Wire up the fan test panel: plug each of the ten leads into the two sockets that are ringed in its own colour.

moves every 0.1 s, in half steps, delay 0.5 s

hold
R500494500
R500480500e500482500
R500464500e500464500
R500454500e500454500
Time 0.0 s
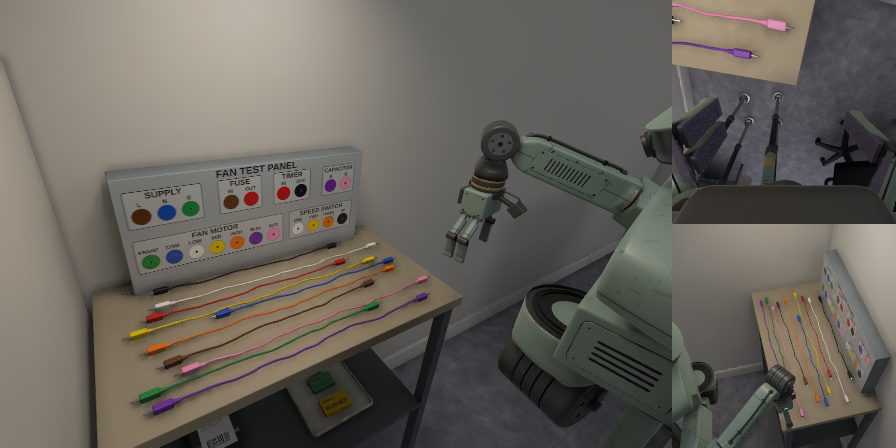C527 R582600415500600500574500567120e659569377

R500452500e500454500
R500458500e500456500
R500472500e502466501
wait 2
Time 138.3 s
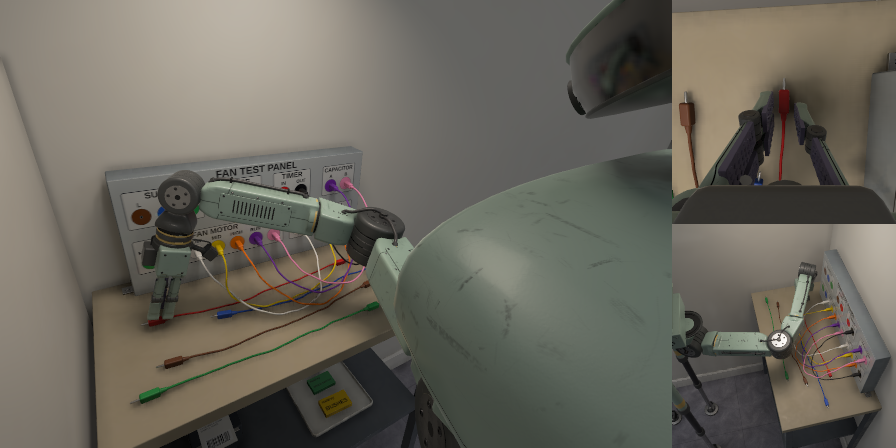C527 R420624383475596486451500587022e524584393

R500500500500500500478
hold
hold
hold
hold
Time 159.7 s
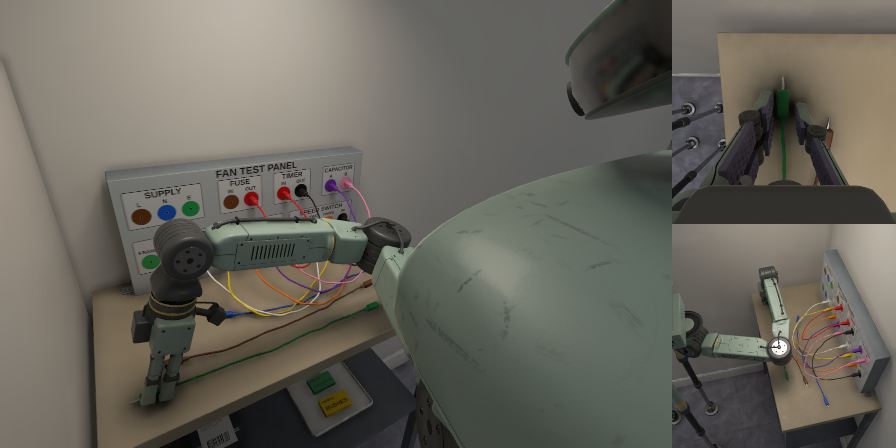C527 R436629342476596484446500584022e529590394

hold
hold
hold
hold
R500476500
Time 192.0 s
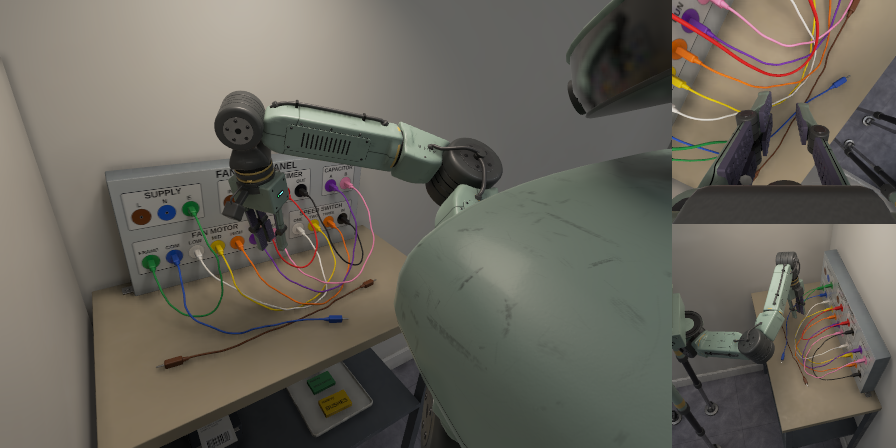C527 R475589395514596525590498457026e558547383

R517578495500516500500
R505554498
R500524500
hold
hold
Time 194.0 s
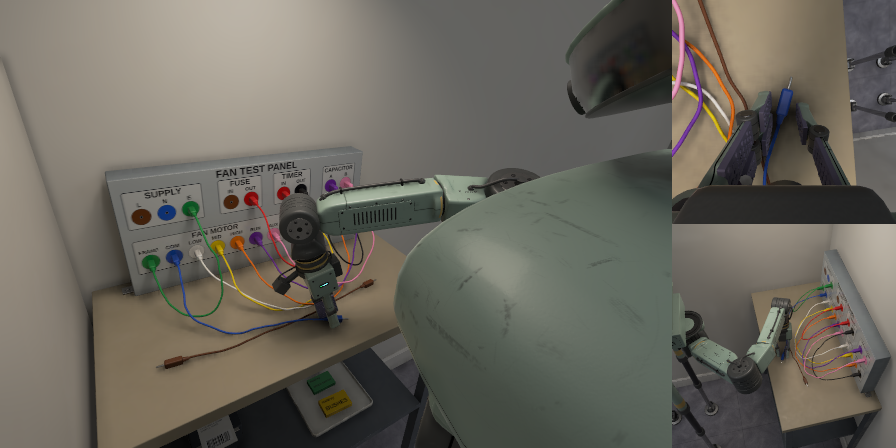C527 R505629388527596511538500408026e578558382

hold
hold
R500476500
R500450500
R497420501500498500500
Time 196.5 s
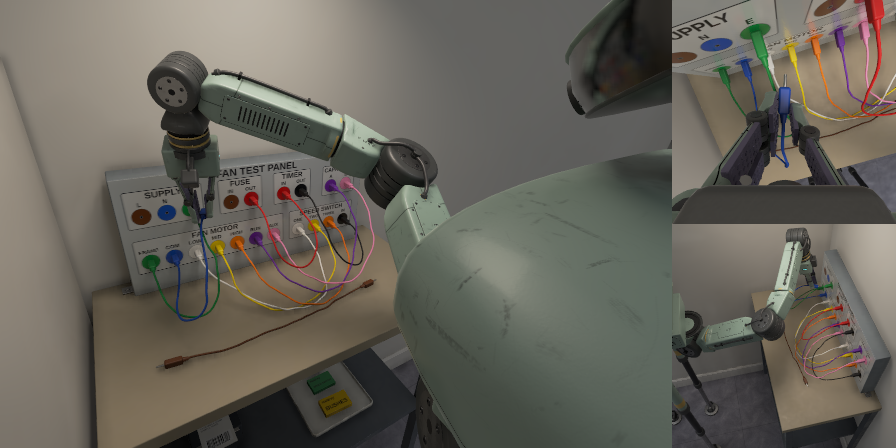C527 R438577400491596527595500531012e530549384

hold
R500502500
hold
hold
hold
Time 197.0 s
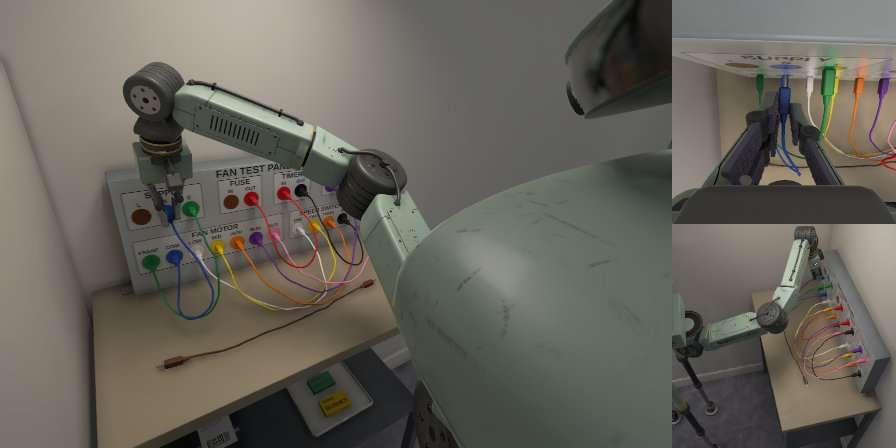C527 R423582402483595525583500556012e518554384

R499500502500498500500
R498500506
R495500507500498500500
R495500507
R495500509
R495500509
R495500509502500501500
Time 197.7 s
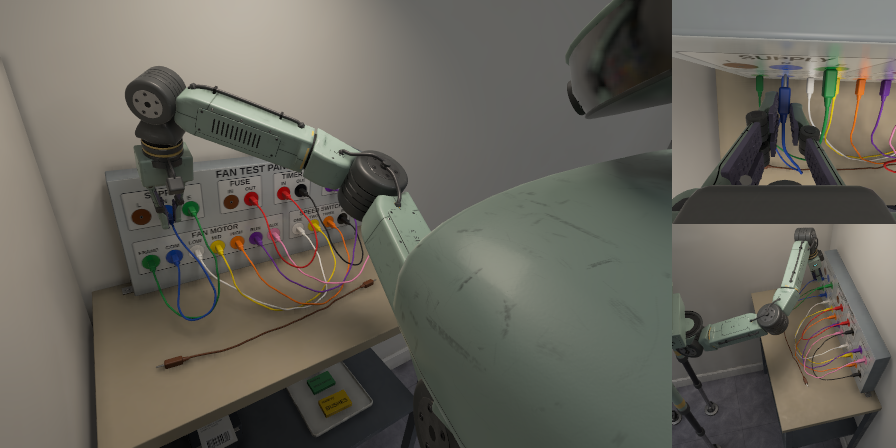C527 R423583403483595525583500556012e519555384

R492500510
R492500512504500501500
R492502512505500504500
R492502512507498505500
R491502514
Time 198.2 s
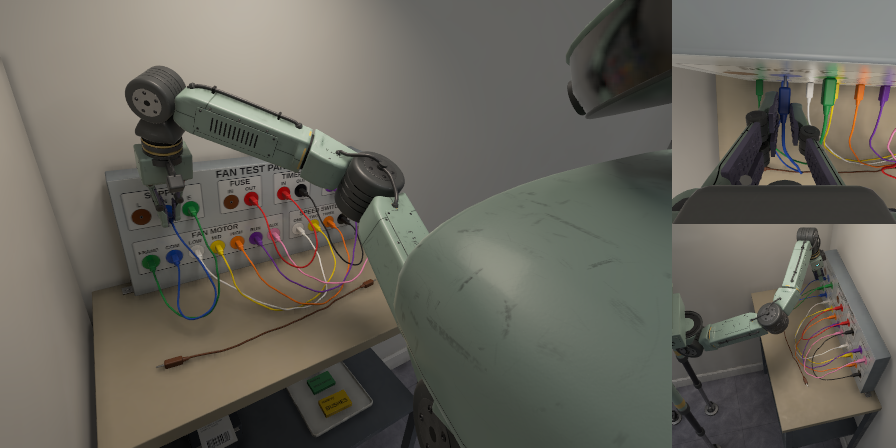C527 R422583405483595524582500557012e517555384

R488504515507500505500
R487504519506500506500
R486504521506500506500
R497504503500500500500
hold
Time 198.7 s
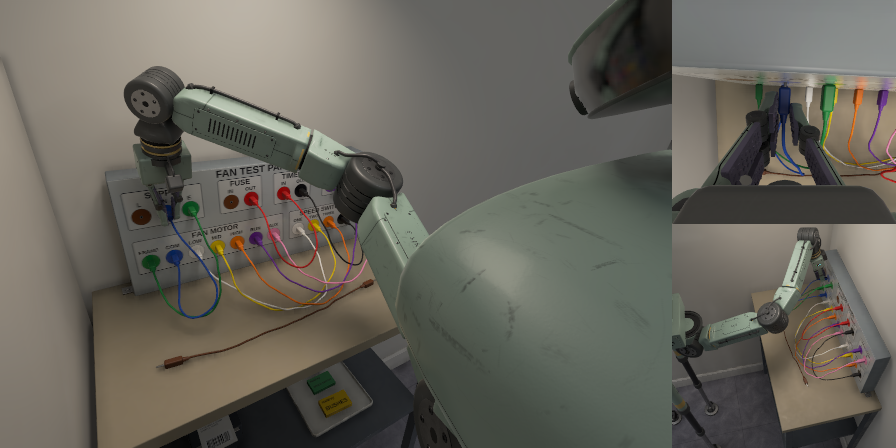C527 R421583406482595526582499557012e517556384

hold
hold
hold
hold
hold
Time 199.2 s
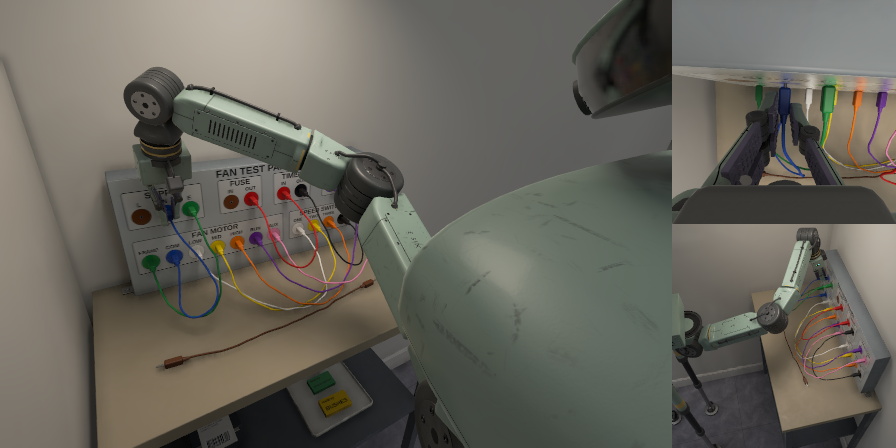C527 R421583406482595527582499557012e517556384

hold
R496504505499500502500
R495504507
R492506510502500505500
R491506514506500506500
R488508517507500505500
R486508521507500505500
R484508522506500506500
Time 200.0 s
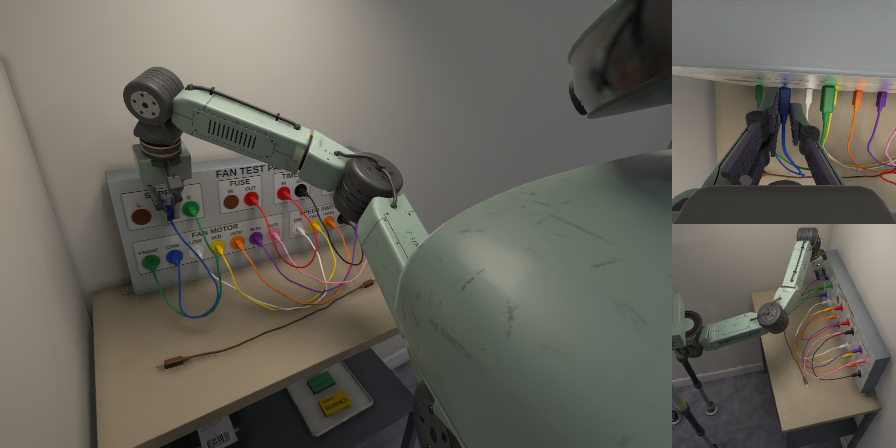C527 R421583406482595527582499557012e517556384

R487506519506500506500
hold
R488506517503500503500
R491504514499500502500
R493502508496500501500
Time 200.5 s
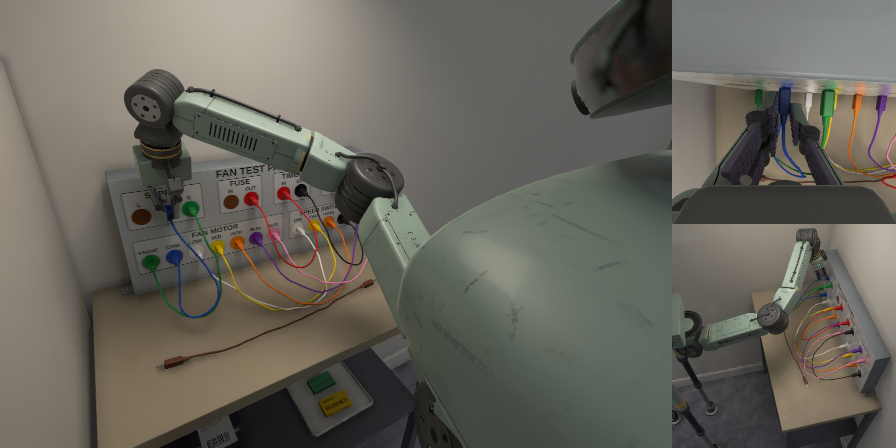C527 R421583407481594529582499557012e517556384

R496500505496500499500
R498500499494500498500
R500500500
R500500500498498499500
hold
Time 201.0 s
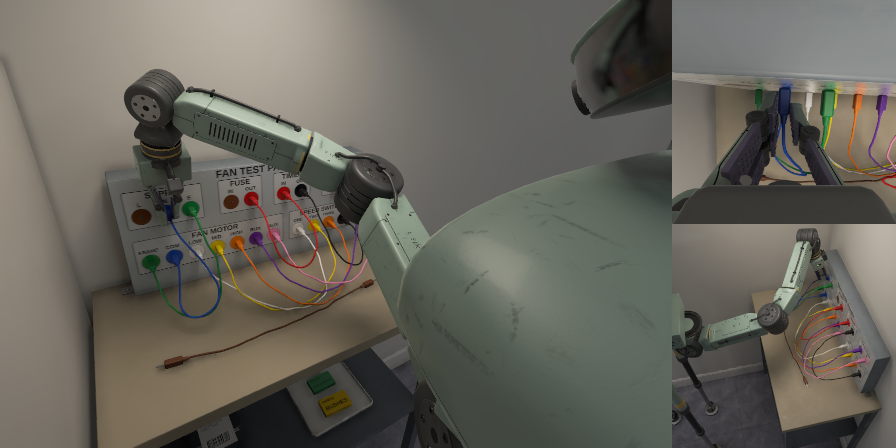C527 R421583407481594529582499557012e517556384

hold
hold
hold
R501500498
hold
hold
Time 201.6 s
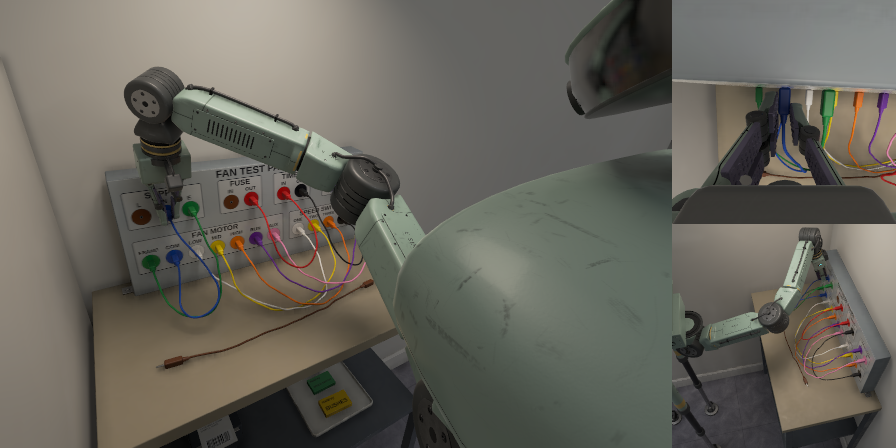C527 R421583407482595526582500557012e516557384

R501500496498500499514
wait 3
R499502502
hold
R501492498500498500500
R503472491500492500500e505482493
R509462474500482500500
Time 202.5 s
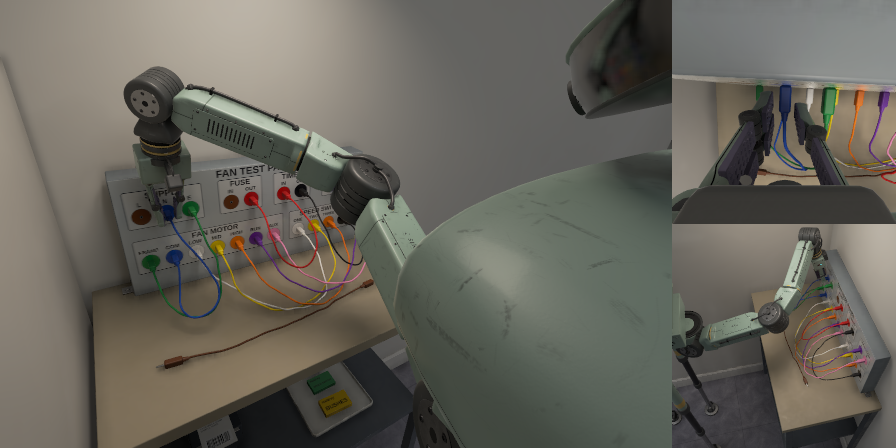C527 R421583406482595525582500557026e516557384

R521474446501462498500
R529492423501446498500
R533502412501436498500e550512520
R534508408501434498500
R537514407501432498500
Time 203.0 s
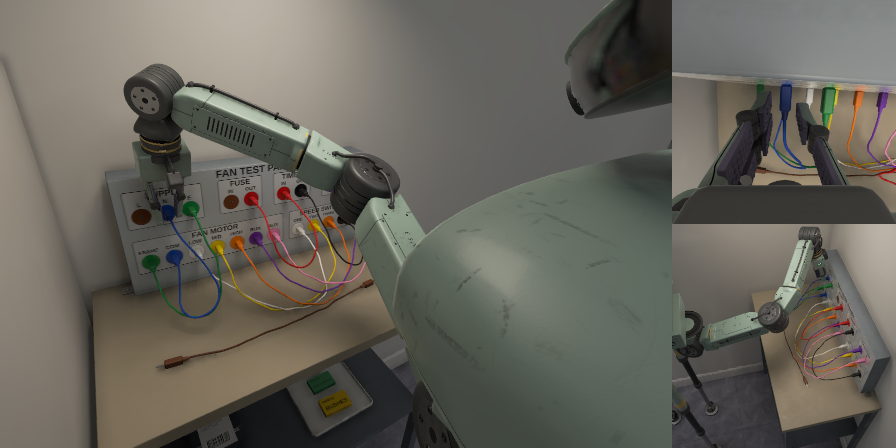C527 R421581406482595525581500559026e516555383

R536520411501432496500
R534526410501432496500e522534516
R532536414501432498500e518538515
R530550420501432498500e513552517
R525572435501440498500e510564519
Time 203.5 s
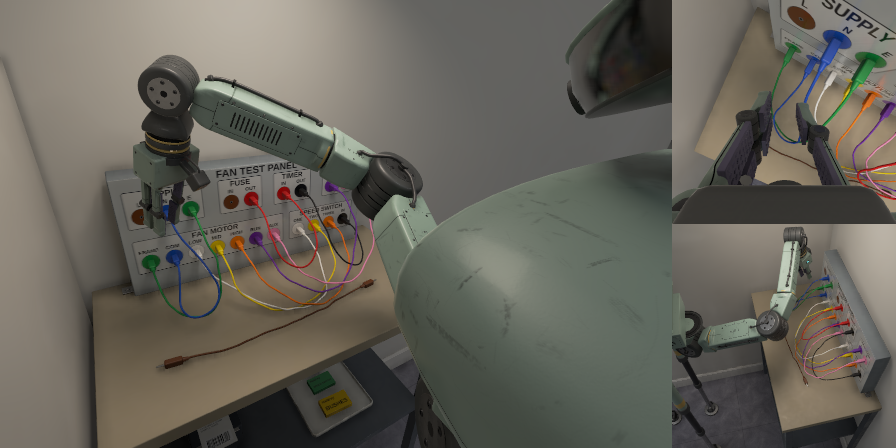C527 R428578387473595516545498589026e526556387

R515600459500458500500e513570517
R507620481500476500500
R502626494
R501614498
R501588498e511548504
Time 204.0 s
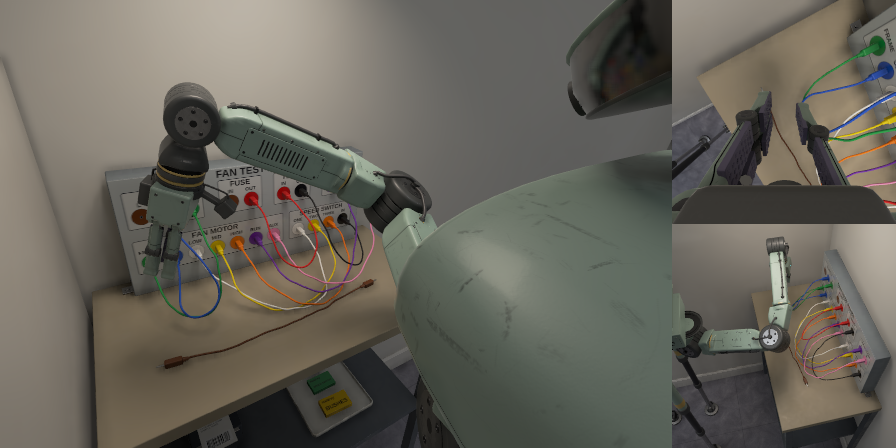C527 R437586364470595500485495599026e532567391

R503556499e508526501
R502526501e508508501
hold
R500496500
hold
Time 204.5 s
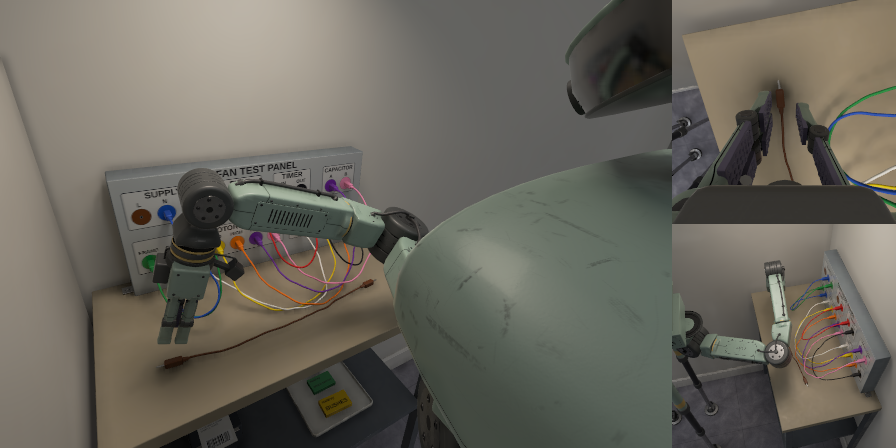C527 R439613358471595495465494593026e536586395

hold
R501508498500508500500
R501516496500518500500
R501524496
R501526498
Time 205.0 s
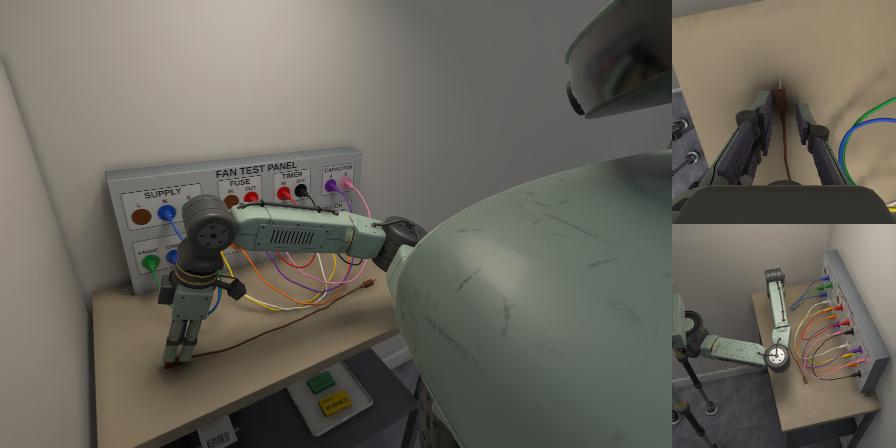C527 R439623358471595495465495594026e538589395

R500520500
R500510500
hold
hold
R500500500500502500474
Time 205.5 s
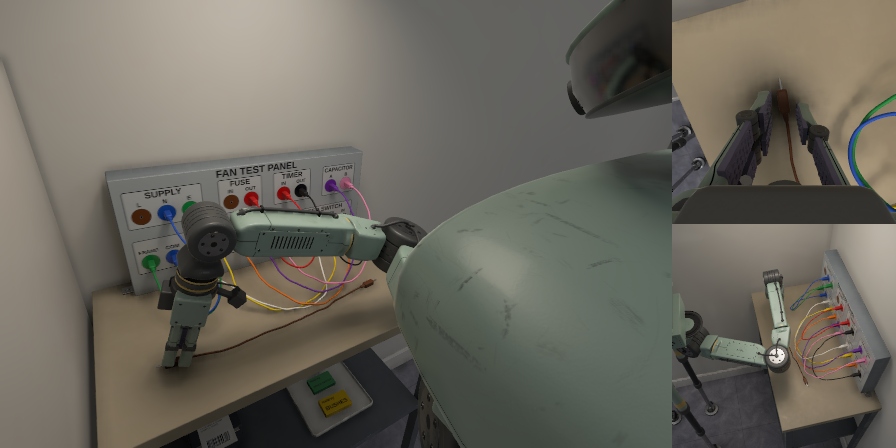C527 R439626358470595497473494596026e538590395

hold
hold
hold
hold
hold
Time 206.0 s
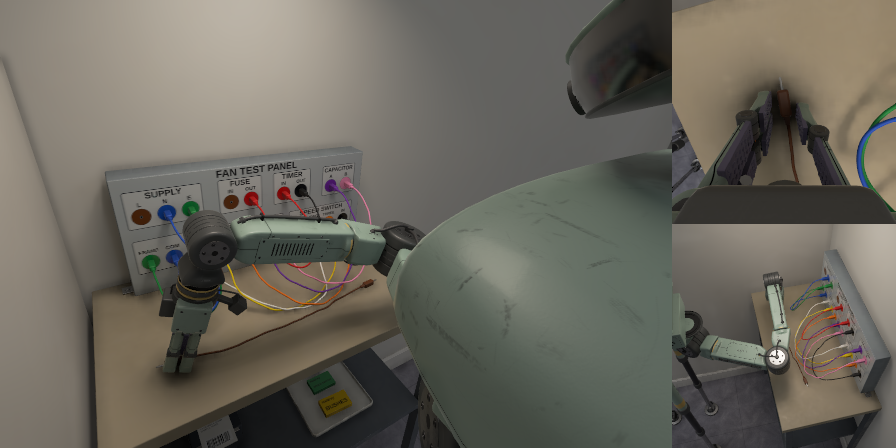C527 R439629358470595497473495596026e538592395

hold
hold
R500476500
R500448500
R500412500e486450497
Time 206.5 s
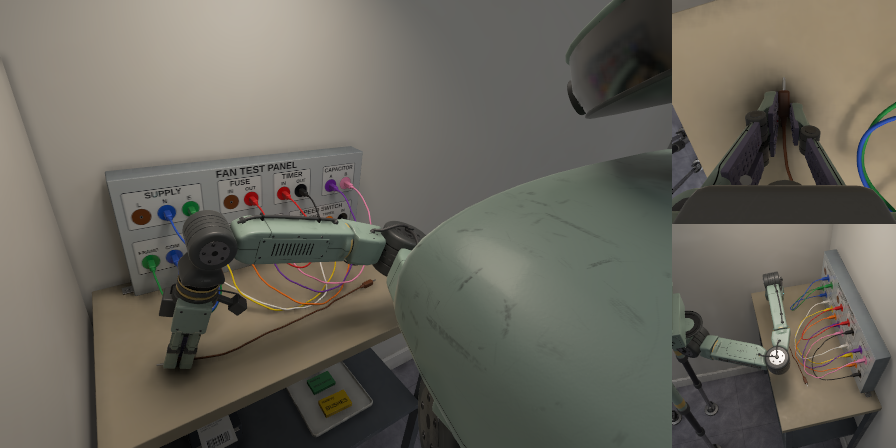C527 R439628358470595497473495596012e538592395

R500386500e485434495
R500370500e480428491
R499366496497502501500e481426487
R502368477495510509500e494430487
R507378456493518519500e504444489
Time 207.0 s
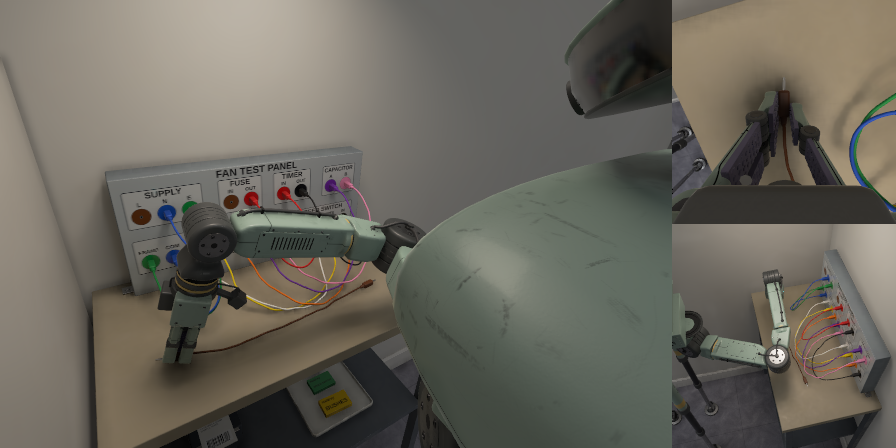C527 R440623358470595497474495596012e537589395

R510382442493524527500e513448488
R510386436492526529500e514446486
R511398440494524528500e512446483
R509406444495522526500e509446482
R507412450496522524500e507448479
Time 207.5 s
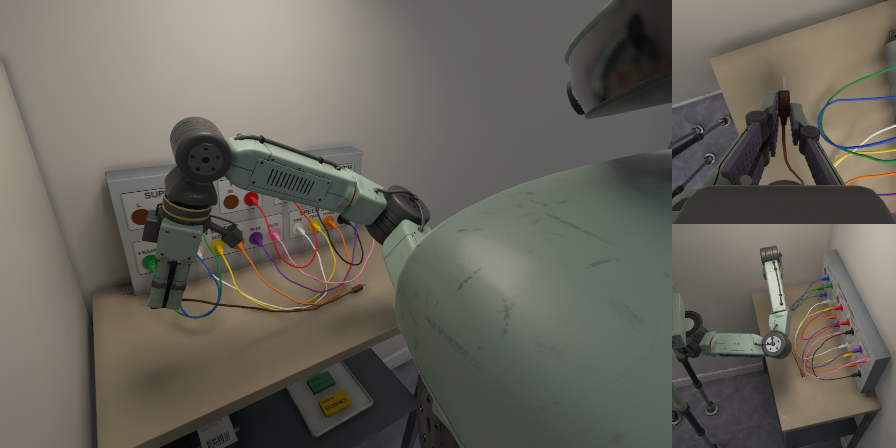C527 R440591356468595496476496597012e534571393

R503420456496520522500e504448476
R494432468498518518500e490460480
R486440486500518513500e467476484
R467474520499520502500
R449506554498526493500
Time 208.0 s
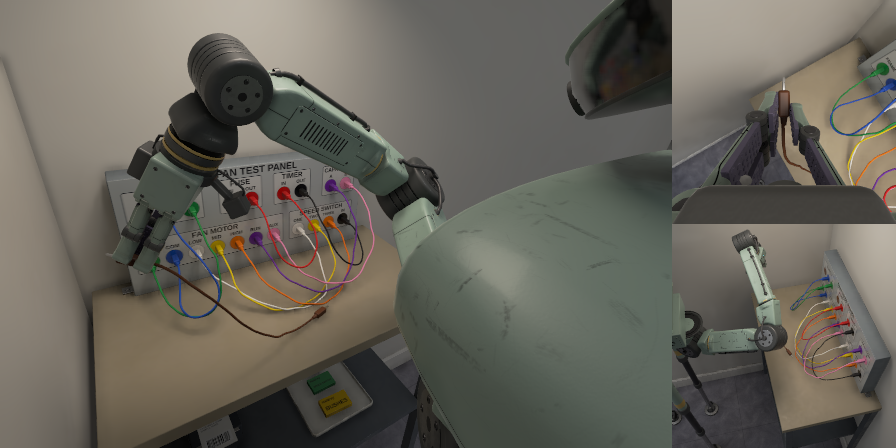C527 R442562340446584501499497600012e536556388

R439534582496534488500
R436548598495540483500e452514498
R434558604494542481500e441520498
R434562608492544480500e445514493
R444560610491544484500e458510492
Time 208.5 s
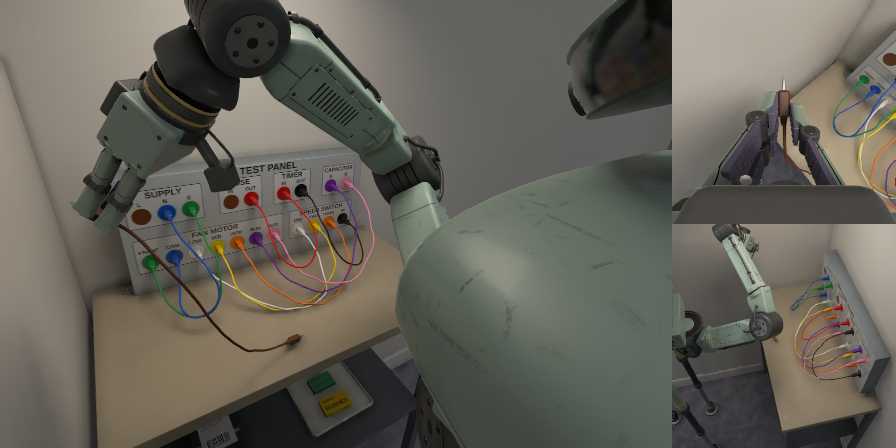C527 R440546335437576511517500599012e532547383

R455560616489544483500e460514492
R465560617488542485500e462516493
R471560617488542485500e462520493
R479560609487540489500e462524495
R484562594489534490500e465526496
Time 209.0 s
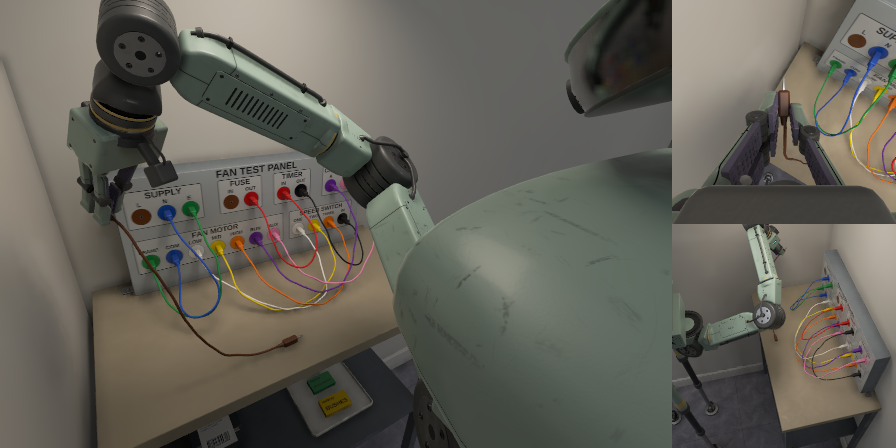C527 R423558360456586525550500587012e520548382

R490558558494520494500
R496546524499508497500
R500528506
hold
hold
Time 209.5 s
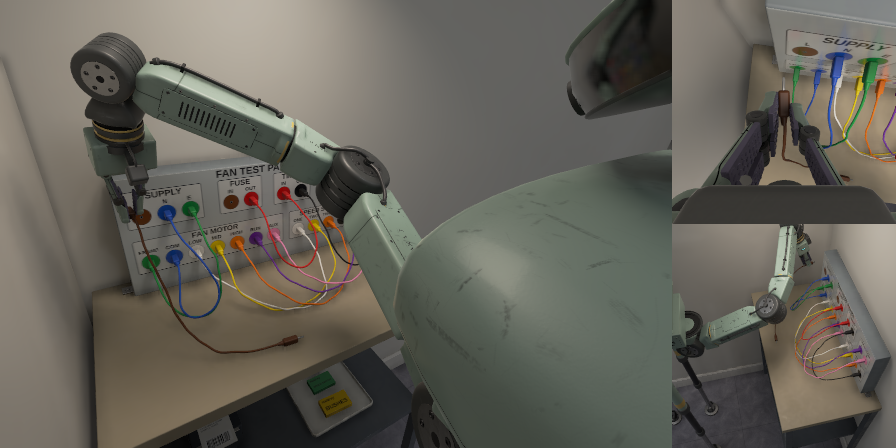C527 R414573389478594527579501562012e509553379

hold
R499500502
R496500505498500499500
R495500509
R495500509
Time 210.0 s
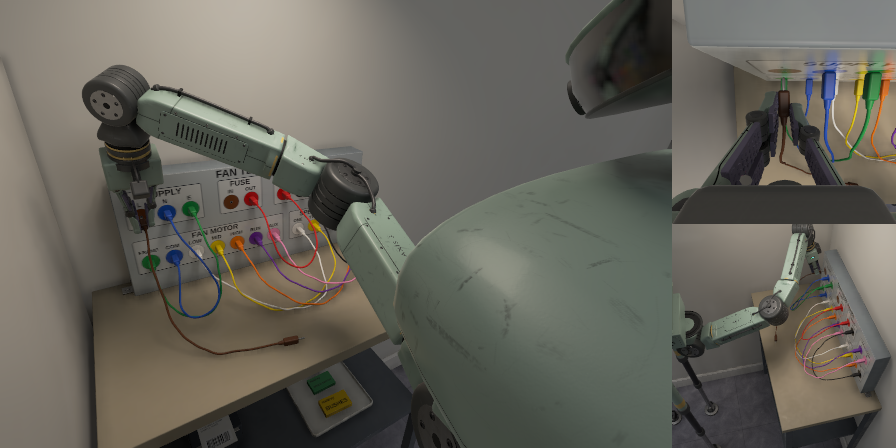C527 R413583397484595526584500554012e507558380

R495500509
R495500509
R493500508
R492500510501500503500
R492502510503500503500
R492502510505500504500
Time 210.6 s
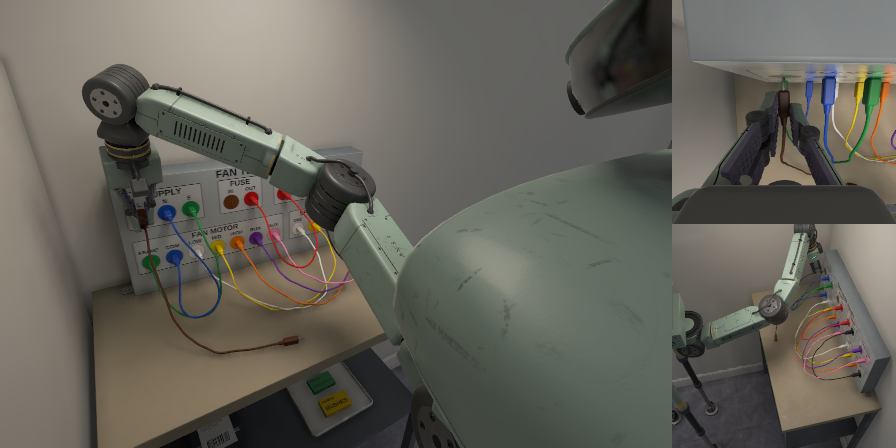C527 R412583398484596525584500554012e505558380

R492502512507500505500
R489502513507500505500
R488504515507500505500
R490504516507500505500
R491504514
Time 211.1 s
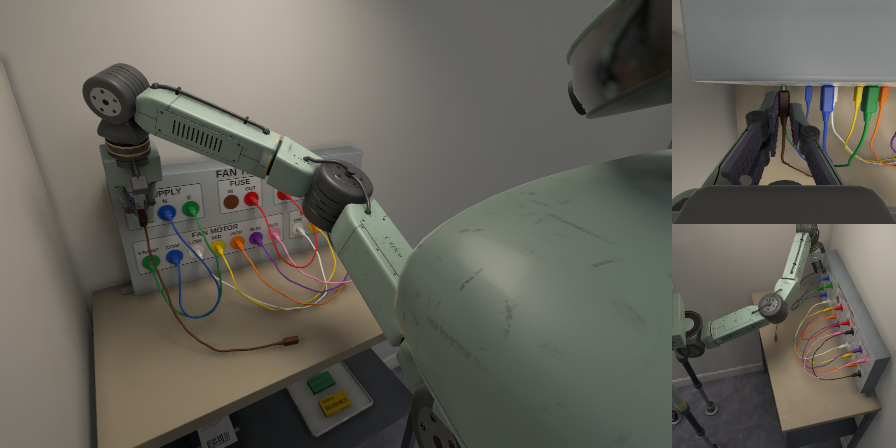C527 R411583400484595525584500554012e504558379

hold
R492504512503500503500
R495502509499500502500
R497502503496500501500
R500500500494500498500
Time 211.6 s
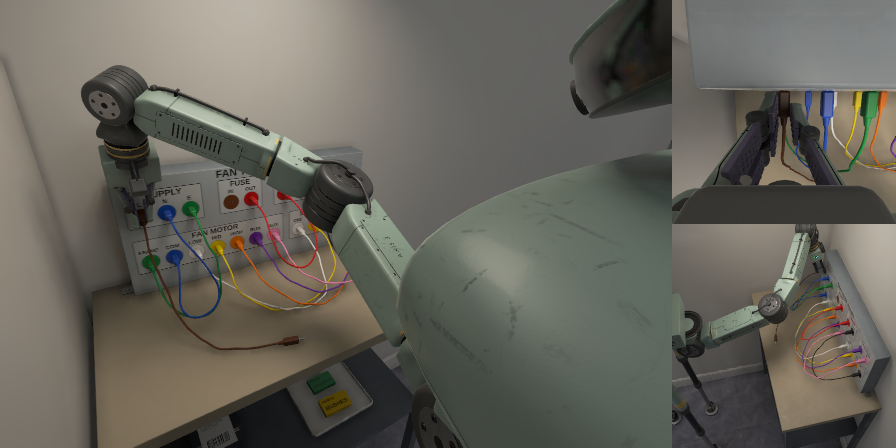C527 R410583401483594528584499554012e504558379

R501500498
hold
hold
R501500498498500499514
hold
hold
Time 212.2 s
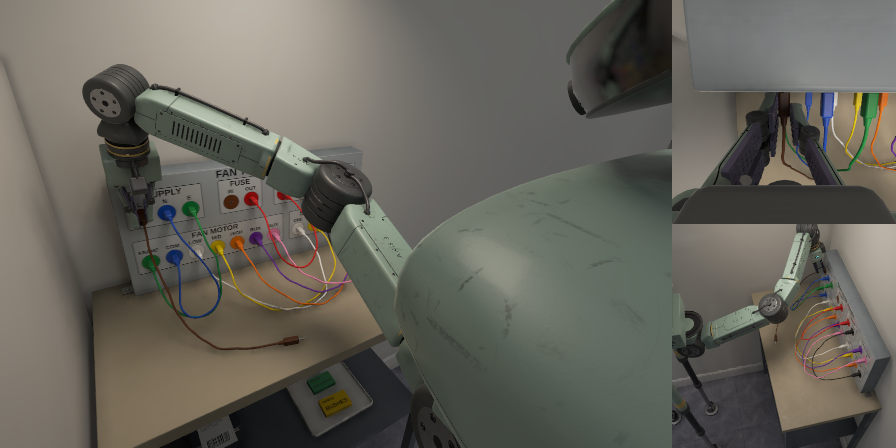C527 R410583401483595526584500554012e504558379

hold
hold
hold
R503492499
R507474498500504500500
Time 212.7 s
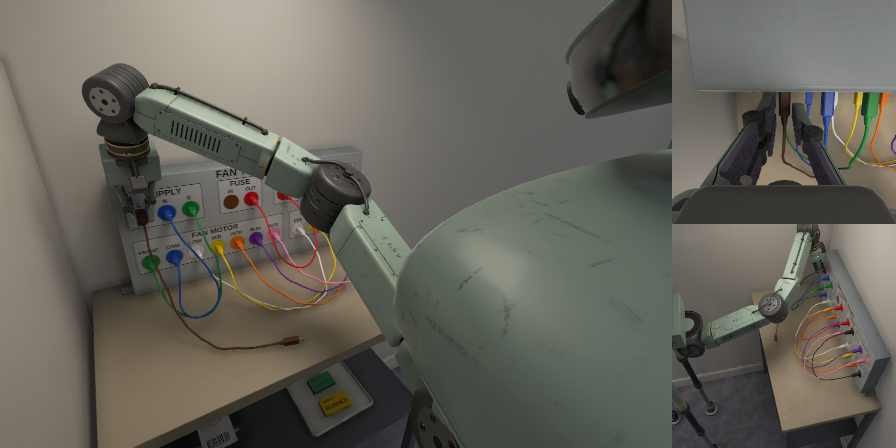C527 R410583401484595525584500554017e504558379

R524464492500514500500e515472495
R555472477500528500500
R586488467500542500500
R608502458498554499500
R620512453499562497500e582490525
R623522452499564497500e582492520
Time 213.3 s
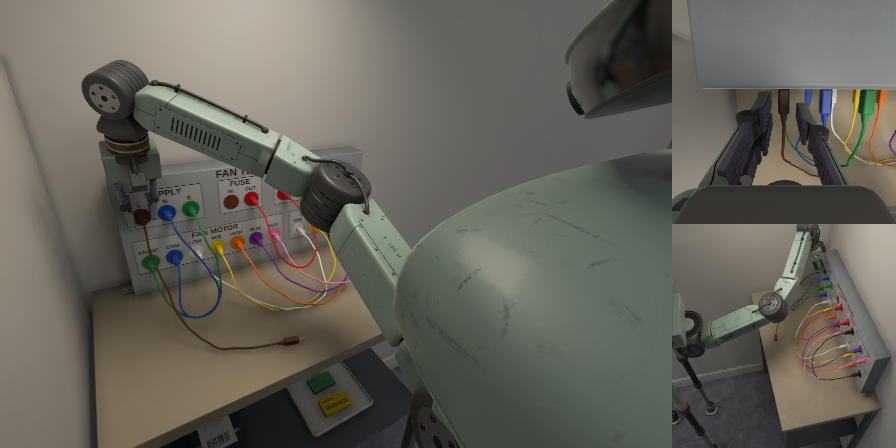C527 R410581401484595525585500553026e503557379

R621534451499564497500e578498519
R616552454498564499500e578500515
R608566458496564499500e582484503
R601580459496564499500e574488501
R594588461496566499500e564504506
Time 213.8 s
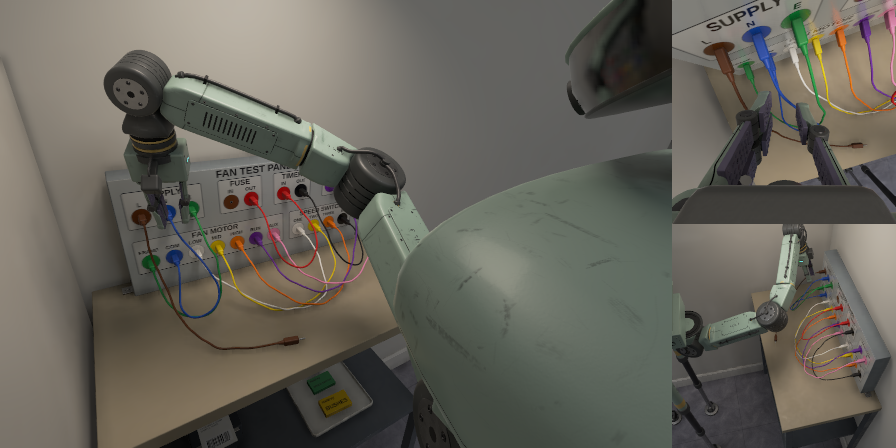C527 R433578392494595530599501517026e520553384

R589594464496564499500e556518509
R585596464496562499500e552520508
R577594468498558499500
R558586474498546499500
R532570486498528499500
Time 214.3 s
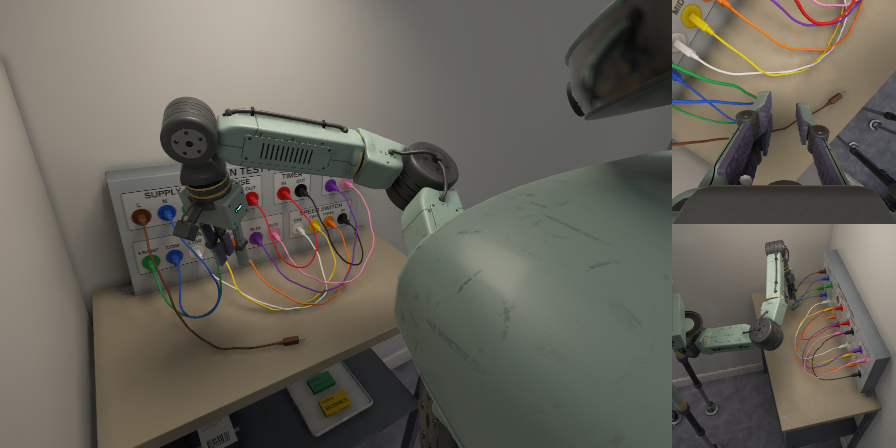C527 R462592380511595528592501461026e541551386

R512548496
R503522499
hold
R498500499500500500500
hold
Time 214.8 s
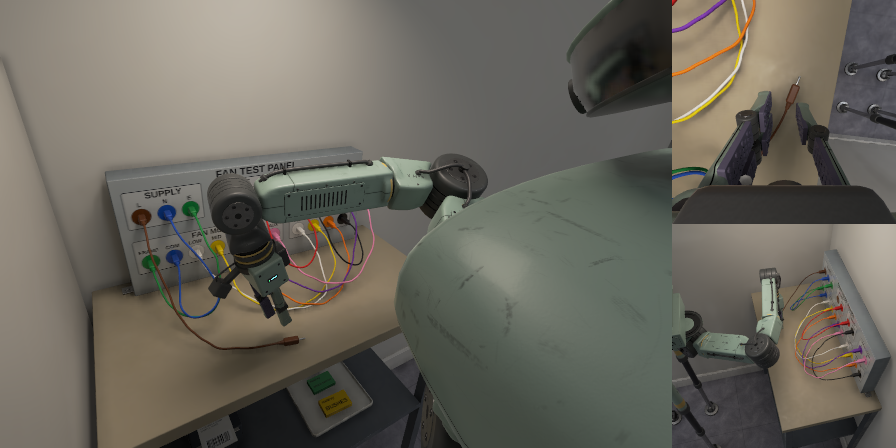C527 R482616372523596518560501420026e554556388

R500500500
R500504500
R500516500500504500500
R499526502
R500528500
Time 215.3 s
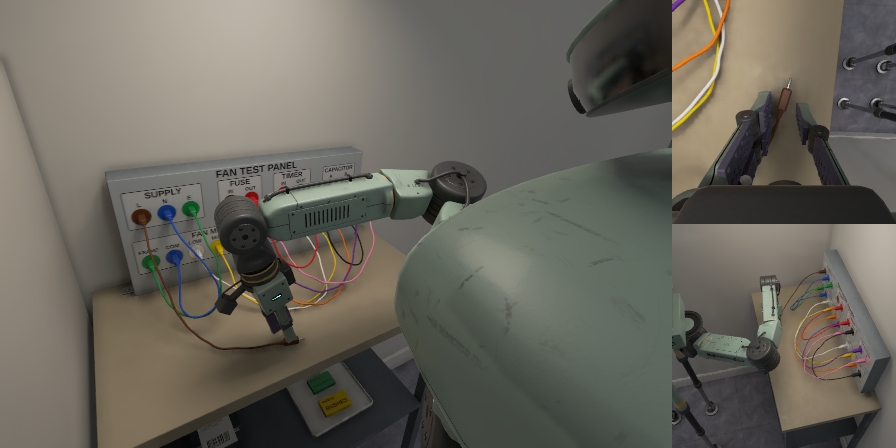C527 R484622371524596517556500417026e555559389

R500522500
R500514500
hold
R500502500
R500500500500500500474
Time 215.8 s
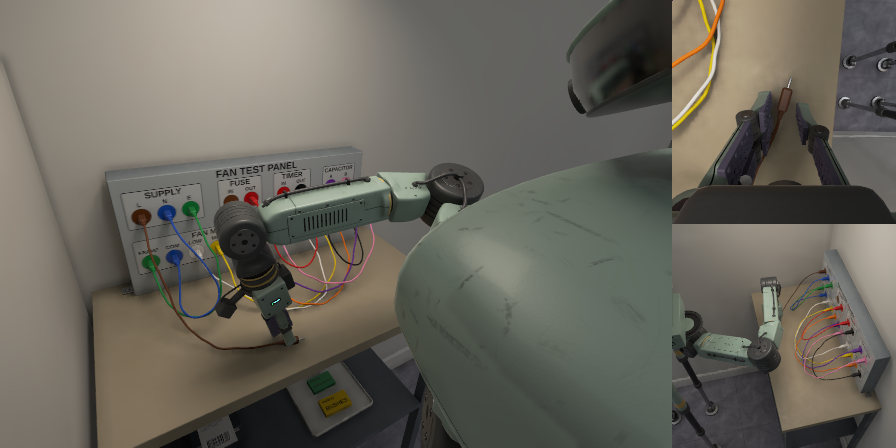C527 R484625371524596516555500416026e554560390

hold
hold
hold
hold
hold
